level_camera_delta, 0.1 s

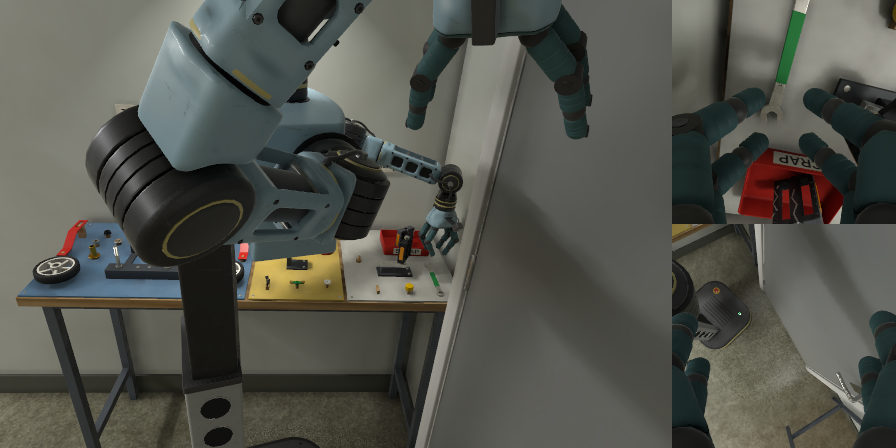R 142 74 380, 31 86 41, 89 -12 -44, 112, tips 19 -66 131, 19 66 131, -19 66 131, -19 -66 131. L 336 640 1104, -1 100 0, -96 -1 -29, 24, tips 18 20 131, 19 -20 131, -19 -19 131, -19 19 131. Base. Camera 731, 3 46 89, 100 -6 0

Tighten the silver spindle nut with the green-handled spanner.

R498500500500500500500 L504555499501518498501t500500500i500500500m500499500r500502500 B500500500
